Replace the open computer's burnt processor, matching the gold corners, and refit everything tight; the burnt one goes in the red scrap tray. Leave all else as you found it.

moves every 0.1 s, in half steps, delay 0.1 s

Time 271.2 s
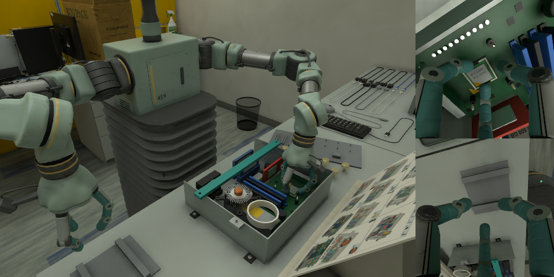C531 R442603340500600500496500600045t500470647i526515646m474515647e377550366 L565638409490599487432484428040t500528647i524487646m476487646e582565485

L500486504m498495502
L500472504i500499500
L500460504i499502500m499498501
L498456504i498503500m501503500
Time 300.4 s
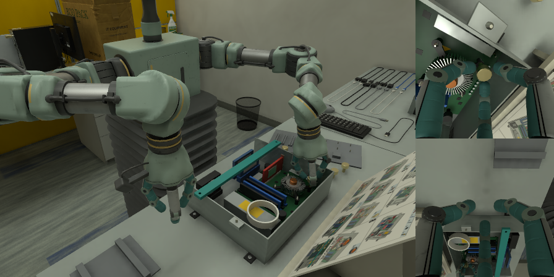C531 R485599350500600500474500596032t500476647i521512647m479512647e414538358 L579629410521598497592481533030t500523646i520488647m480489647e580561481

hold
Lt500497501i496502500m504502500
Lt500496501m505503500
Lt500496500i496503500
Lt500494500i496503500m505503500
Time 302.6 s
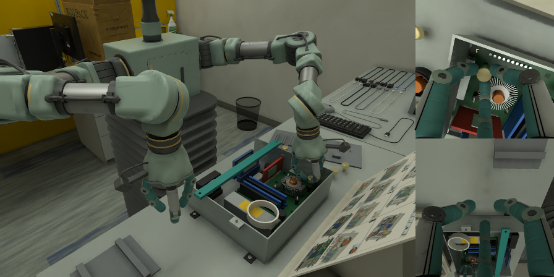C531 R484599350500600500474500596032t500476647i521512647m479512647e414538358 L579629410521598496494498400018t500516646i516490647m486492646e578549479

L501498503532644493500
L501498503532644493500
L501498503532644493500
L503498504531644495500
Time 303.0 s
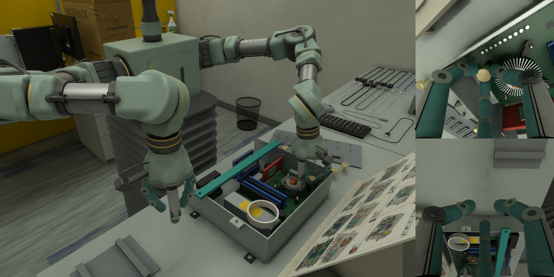C531 R485599350500600500474500596032t500476647i521512647m479512647e414538358 L579629410521598496428513432018t500515645i515490647m485492646e576545478

L504498502531644495500t500488495i480515486m522509488
L504498502532644493500
L502498501532644493500
L502498501532646493500m523509486
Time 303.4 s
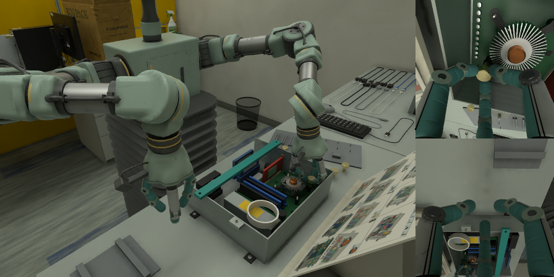C531 R484599350500600500474500596032t500476647i521512647m479512647e414538358 L579629410521598497405521524018t500515645i515489646m484492647e575542477

L502498501532646493500
L502498501529638494500i483515488m524508486
L502498501520596496500
L500498500511550496500
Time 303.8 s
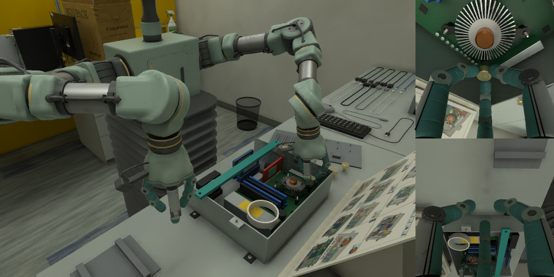C531 R485599350500600500473500596032t500476647i521512647m479512647e414538358 L579629411521598497449513585018t500516645i514490645m484492647e573539475

hold
L499500502501504498500
Lt500486493m524506486
hold
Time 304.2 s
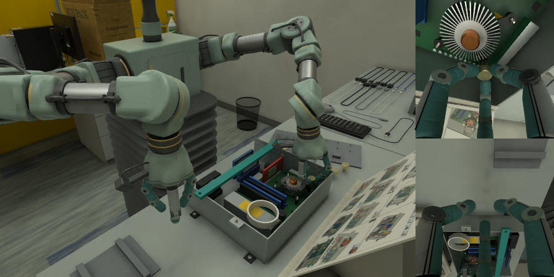C531 R485599350500600500473500596032t500476647i521512647m479512647e414538358 L579629410521598497479507597018t500517646i514491645m485492647e573539475

Lt500489495i487510492m518507490
Lt500496499i495504498m507502497
Lt500501500i500499500m499500500
Lt500502500i501499500m498499500
Lt500502500i502499500m498499500
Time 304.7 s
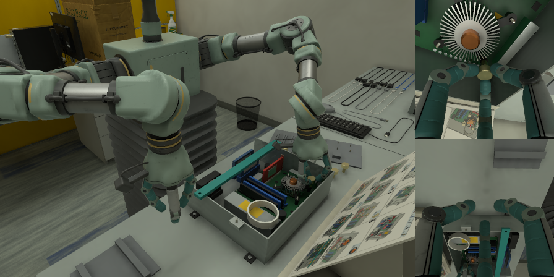C531 R485599350500600500474500596032t500476647i521512647m479512647e414538358 L579629410521598497479508598021t500519647i515490645m483492648e573539475

hold
hold
hold
L498496504497492501500t500501499i499500500
L499492502488452501500
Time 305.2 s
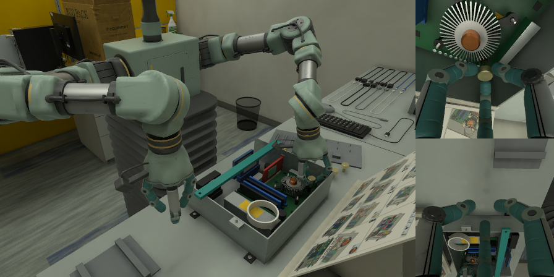C531 R485599350500600500474500596032t500476647i521512647m479512647e414538358 L579629410521598497479508597024t500520647i517490645m482491648e573539475

L501486503479406503500
L500486504471374504500i501500500m498498499
L500488504469360505500t500500501i502500501m499498499
L500492504469358505500
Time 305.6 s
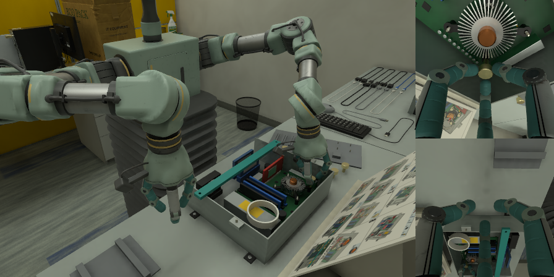C531 R485599350500600500474500596032t500476647i521512647m479512647e414538358 L579628410521598497440516578024t500521646i516490645m482491647e573539476

L499494502469356505500
L499496502467356504500
L500498504467354504500
L500498504467356504500
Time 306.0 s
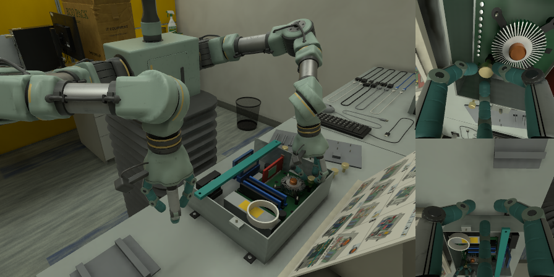C531 R485599350500600500474500596032t500476647i521512647m479512647e414538358 L579627410521598497403522514026t500521647i518490646m481489646e575541477

L501498503469356505500i502498501
L501498503469356505500
L499498502469356505500
L498498504467356504500
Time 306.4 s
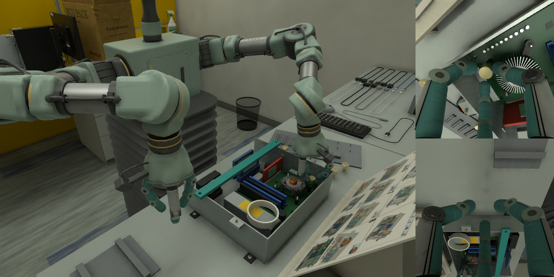C531 R485599350500600500474500596032t500476647i521512647m479512647e414538358 L579627410521598497435512425027t500521647i518489647m481489647e576544478

L499496502467356504500
L498498504467356504500
L500498504469356505500
L501498503469356505500
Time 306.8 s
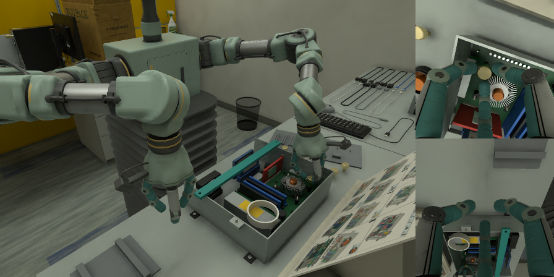C531 R485599350500600500474500596032t500476647i521512647m479512647e414538358 L579627410522598497516493401027t500521647i519489647m481489647e578548479

L501498503469354505500
L499500502467354504500
L498504504467356504500
L498508504467356504500
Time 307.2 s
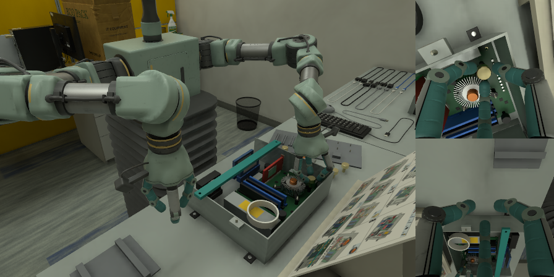C531 R485599350500600500474500596032t500476647i521512647m479512647e414538358 L579627410521598497585480451027t500521647i519489647m481489647e579553480

L500510504469364505500
L501508503479404503500
L499502502490450502500
hold
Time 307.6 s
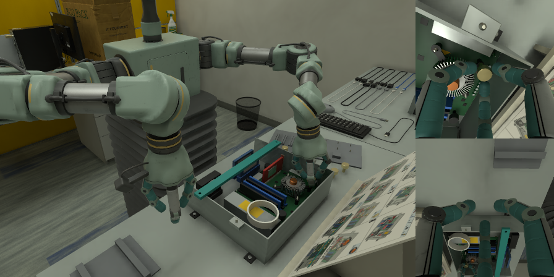C531 R485599350500600500474500596032t500476647i521512647m479512647e414538358 L579629410522598496594480528027t500521647i519489647m481489647e580559481

hold
hold
Lt500496500i496502500m503502500
Lt500495500i495503500m504502500
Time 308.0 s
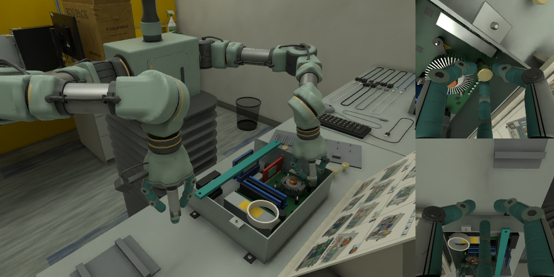C531 R485599350500600500474500596032t500476647i521512647m479512647e414538358 L579629410522598497592481535027t500521647i519489647m481489647e580559480

Lt500495500m504502500
Lt500500499i499501500m504503500
Lt500498499i497502499m501501500
Lt500491496i490506495m508505496
Lt500485493i483510490m515508491
Lt500486494m514508492
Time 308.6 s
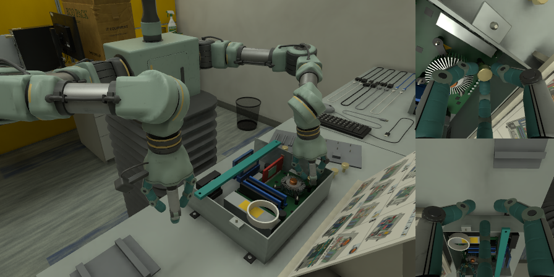C531 R485599350500600500474500596032t500476647i521512647m479512647e414538358 L579629410521598497592481535020t500518647i516491647m485491647e580559480

L501498503500506500500
L501498503510546498500i485510492
L499498502520592496500
L499498502527628495500
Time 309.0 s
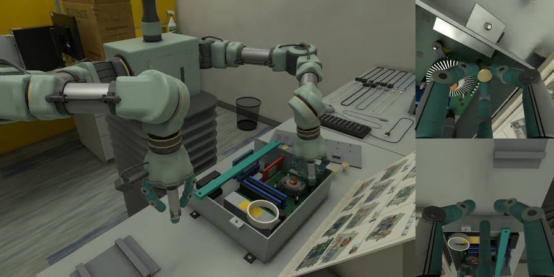C531 R485599350500600500474500596032t500476647i521512647m479512647e414538358 L579629410521598497594480528019t500517647i515491647m485492646e580559481

L499498502530640497500
L501498503531644495500
L501498503531644495500
L501498503531644495500
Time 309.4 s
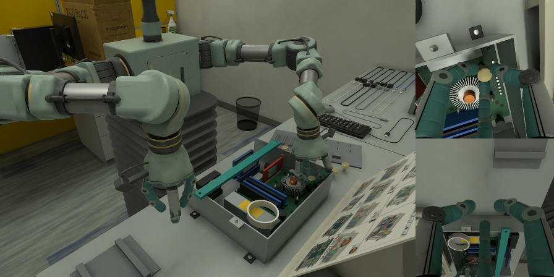C531 R485599350500600500474500596032t500476647i521512647m479512647e414538358 L579629410521598497578481441019t500517647i515490647m486491645e579554480

L501498503531644495500t500486494i483512489m514509493
L501498503532644493500t500485493i481514487m516510491
L501498503532644493500t500484492i479515486m518511490
L501498503532644493500i479515485
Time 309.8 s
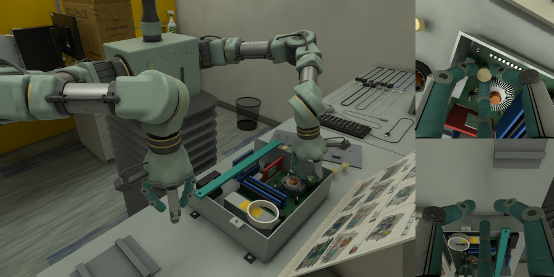C531 R485599350500600500474500596032t500476647i521512647m479512647e414538358 L579629410521598496505495400018t500516646i515490647m486491645e578549479

L501498503532644493500i479516485
L501498503532644493500m518511489
L501498503532644493500
L501500503532644493500
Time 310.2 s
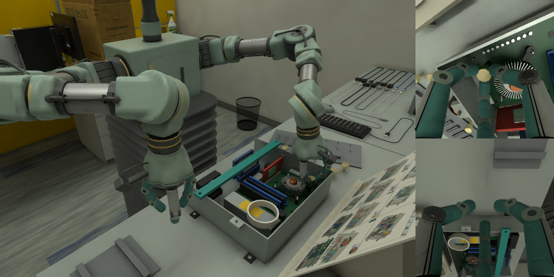C531 R484599350500600500474500596032t500476647i521512647m479512647e414538358 L579629410521598496428513432018t500515646i515489647m485491646e576545478

L501498503532644493500t500486494m520511488
L503498504532644493500
L503498504532646493500
L504500502532646493500t500487494i480518485m522512486
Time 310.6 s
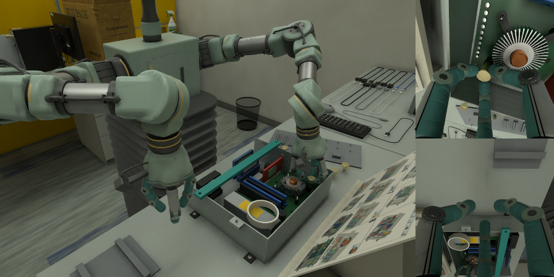C531 R484599350500600500474500596032t500476647i521512647m479512647e414538358 L579629410521598496403521513018t500515645i514489647m484491647e575542477

L502500501532644493500
L502500501532644493500
L502500501529636494500
L502500501522596495500i482517487m522511487
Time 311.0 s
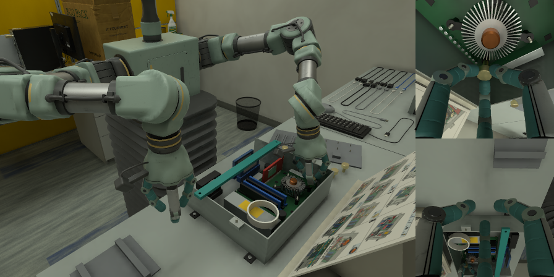C531 R485599350500600500473500596032t500476647i521512647m479512647e414538358 L579629410521598497448514585018t500516646i514490646m485491647e573539475

L501502503512552497500
Lt500484493i481515487m520509488
L498502504500504500500
hold
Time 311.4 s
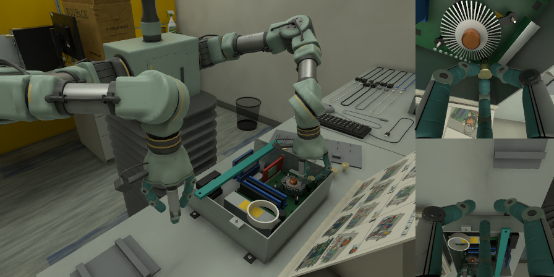C531 R484599350500600500474500596032t500476647i521512647m479512647e414538358 L579628410521598497479508597017t500518647i515492646m487492646e573538475

Li481514487m518509489
L501498503500500500500
hold
hold
hold
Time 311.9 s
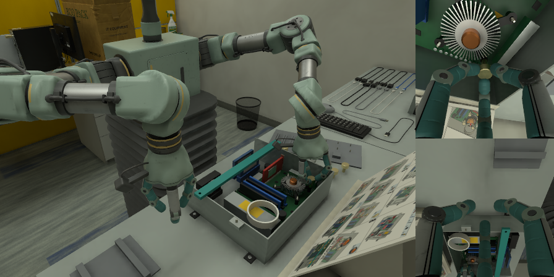C531 R485599350500600500474500596032t500476647i521512647m479512647e414538358 L579628410521598497479508597017t500518647i515492646m487492645e573538475

Lt500483492m516510490
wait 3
Lt500484492i482513488m515510491
Lt500492497i491507495m507505496
Lt500501500i500500501m500499500
Lt500502500i501499500m499499500
Lt500503500i502499500m498499500
Li502499499m498499500
L498498504t500502500m498499500
Lm498499500
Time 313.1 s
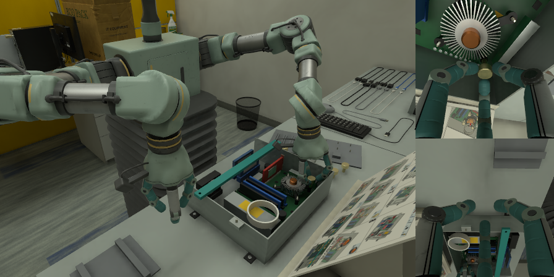C531 R485599350500600500474500596032t500476647i521512647m479512647e414538358 L579628410521598497479508597023t500521647i518491647m485491646e573538475

hold
L499496502493470501500e508522502
L499494502483424503500t500500499i501499500m499500500
L500492504474382503500t500499499m498500501
L500490504470362503500
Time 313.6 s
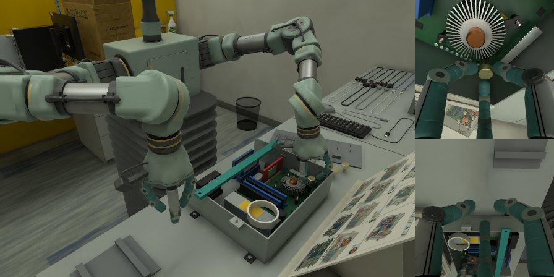C531 R485599350500600500474500596032t500476647i521512647m479512647e414538358 L579628410521598497463511592026t500522647i518490646m483490645e574540476

L498490504469358505500
L498494504469356505500
L499496502467356504500m499499500
L501498503467356504500
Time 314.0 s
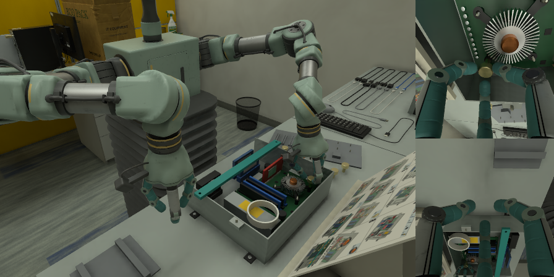C531 R485599350500600500474500596032t500476647i521512647m479512647e414538358 L579627410521598497408521532027t500522646i519490646m482490646e575542477

L501498503467356504500
L501498503469356505500e509532504
L501500503469356505500i502497501
L499498502469356505500
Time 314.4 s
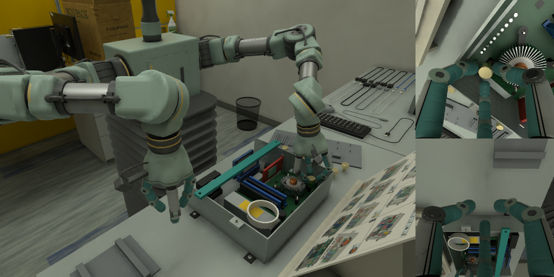C531 R484599350500600500474500596032t500476647i521512647m479512647e414538358 L579627410522598497417517447027t500522646i518490646m481489646e576545478

L500498504467356504500i500499500
R498496504 L498496504467356504500
L498498504467356504500i500501500
L499498502469356505500
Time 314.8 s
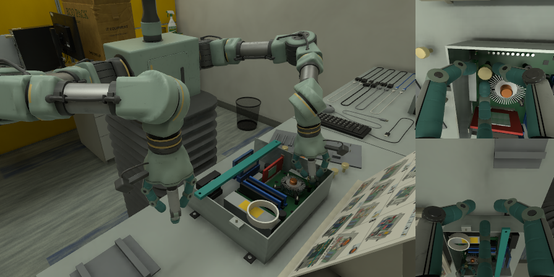C531 R485599350500600500474500596032t500476647i521512647m479512647e414538358 L579627410521598497486500401028t500522646i519489646m481489646e578550480

L501498503469358505500
L501498503469360505500
L500500504469360505500
L498502504469360505500
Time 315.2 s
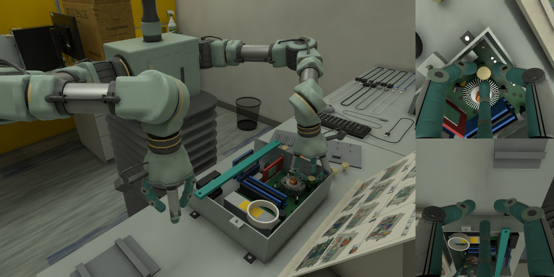C531 R485599350500600500474500596032t500476647i521512647m479512647e414538358 L579627410521598497565483426027t500522646i519490646m481489646e579555480

L498506504469358505500
L499508502469356505500
L499508502474382503500
L499506502484428501500
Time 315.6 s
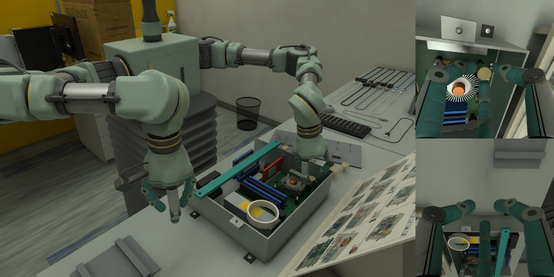C531 R485599350500600500474500596032t500476647i521512647m479512647e414538358 L579628410521598497598479503027t500522646i519490646m481489646e580561481

hold
L498498504
L500496504500498500500
hold
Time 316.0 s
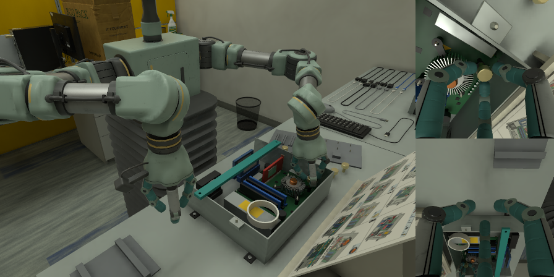C531 R485599350500600500474500596032t500476647i521512647m479512647e414538358 L579629410522598497592481535027t500522646i519490646m481489646e580564481

Lt500495500i496502500m504502500
hold
L499498502i496502500m504502500
Lt500501500i500499500m504503500
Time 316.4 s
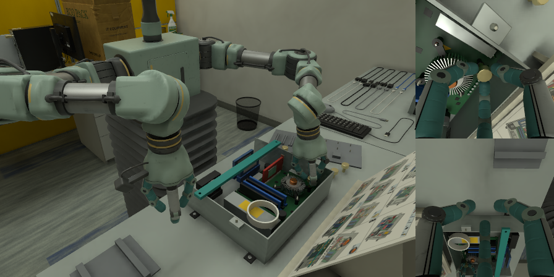C531 R485599350500600500474500596032t500476647i521512647m479512647e414538358 L579629410522598497592481535023t500519647i517491647m483490647e580564481

Lt500494497i493504496m507504496
Lt500488494i485508492m514508492
Lt500487494
Li486508493
L499496502504526500500
